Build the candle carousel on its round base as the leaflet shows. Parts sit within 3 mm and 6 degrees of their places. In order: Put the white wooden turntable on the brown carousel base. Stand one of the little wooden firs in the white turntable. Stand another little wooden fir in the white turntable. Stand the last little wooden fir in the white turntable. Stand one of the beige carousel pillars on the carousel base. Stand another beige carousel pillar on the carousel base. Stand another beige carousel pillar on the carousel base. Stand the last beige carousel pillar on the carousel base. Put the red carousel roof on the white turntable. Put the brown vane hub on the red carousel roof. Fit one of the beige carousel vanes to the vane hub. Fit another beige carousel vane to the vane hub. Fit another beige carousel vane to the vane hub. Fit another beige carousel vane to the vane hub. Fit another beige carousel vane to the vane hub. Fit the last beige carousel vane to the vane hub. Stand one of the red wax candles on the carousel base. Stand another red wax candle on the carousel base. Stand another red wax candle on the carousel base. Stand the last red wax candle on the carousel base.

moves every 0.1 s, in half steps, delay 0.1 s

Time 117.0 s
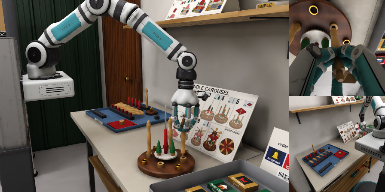C513 R536587491493599485457484411009t500489646i511497646m508510647r493511646l489497647e459468524

R498500498
R500502498500500498500
R500504498
R498506500
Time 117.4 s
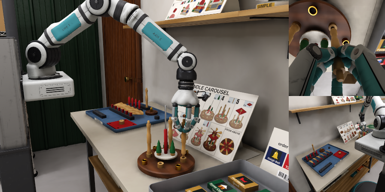C513 R536588491494599485457484411009t500489646i511497646m508510647r493511646l489497647e459468524

R496510501
R496514501
R498514500
R498514500
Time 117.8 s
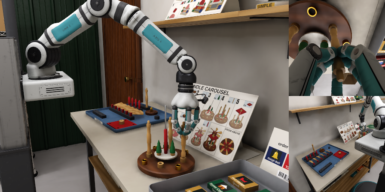C513 R536591490494599485457484411009t500489646i511496646m508510647r493511646l489497647e460470524

hold
hold
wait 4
R496496503
hold
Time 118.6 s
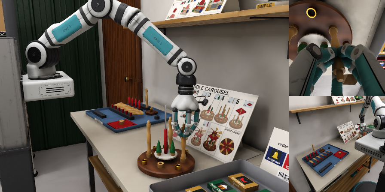C513 R536592491494599485457484411009t500489646i511496646m508510647r493511646l489497646e461470524

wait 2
Rt500507496i488503493m493490493r507491493l512504493
Rt500501500i499500500m500499500r500499500l501500500
Rt500499500i501500500m500501500r500501500l499500500
Rm500501500r500501500
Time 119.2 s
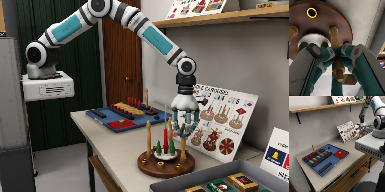C513 R536592491494599485457484411011t500488647i512496647m508511647r492511646l488496647e460470524

Rt500500499i500500499m500500499r500500499l500500499
Rt500499499i501500499m501500499r500500499l500500499
Rt500495499i505498499m503503499r497504499l496498499
Rt500490500i510497499m505507499r494508500l490497499
Ri509497500
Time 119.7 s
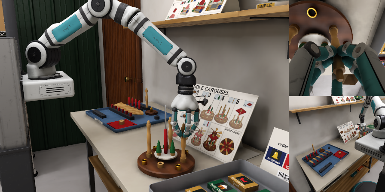C513 R536592491494599485457484411017t500484646i515495646m510513646r490514645l485495646e461470524

Rt500495501i505498501m503504501r497504501l494498501
Rr500500501l498499501
hold
hold
